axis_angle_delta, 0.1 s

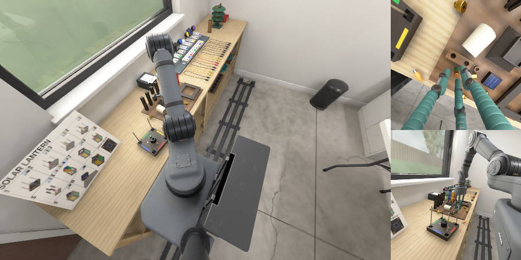R 385 -395 60, 0 1 -100, 96 -28 0, 31. Base. Camera -30 106 841, 23 -48 -85, -90 -43 0

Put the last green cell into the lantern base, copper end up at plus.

position: 0.1 0.1 -0.4; rotation: -0.65 -0.75 0.12 0.2
base: 0.0 0.0 0.0
